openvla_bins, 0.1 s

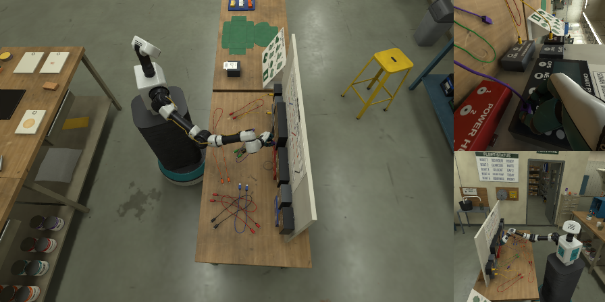R 287 -53 1551, 76 31 57, 3 -89 45, 3, tips 17 33 124, 16 58 126, 7 45 63, -10 43 55, -22 42 50. Base. Camera 1562, -5 -47 -88

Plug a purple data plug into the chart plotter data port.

129 128 128 128 128 128 0 128 128 128 128 128 128 128 128 128 128 128 128 128 128 128 128 128 128
